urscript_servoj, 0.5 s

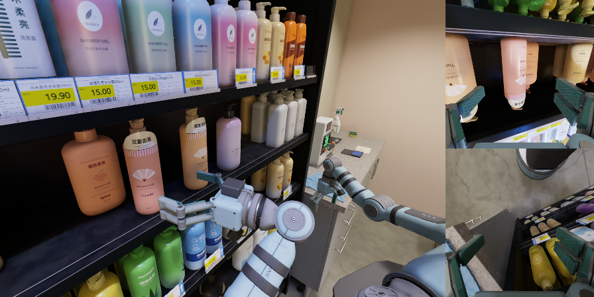R joints 68 0 46 0 -114 0, 551 -212 927, 0 0 -100, 0 100 0, 120. L joints 60 82 138 33 -108 48, 326 504 1348, 73 69 2, -69 73 0, 120. Torso joints 303. Camera -61 560 1598, 86 -34 -39, -37 -93 -1
servoj([1.1869, 0.0006, 0.7990, 0.0003, -1.9868, 0.0001]) # right
rq_move(0) # right
servoj([1.0498, 1.4378, 2.4027, 0.5840, -1.8849, 0.8359]) # left
rq_move(1) # left
set_torso([0.303])

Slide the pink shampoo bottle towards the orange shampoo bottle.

servoj([1.1887, 0.0002, 0.7938, 0.0002, -1.9833, 0.0000]) # right
servoj([1.0154, 1.4954, 2.4066, 0.6141, -1.8499, 0.8925]) # left
rq_move(0) # left
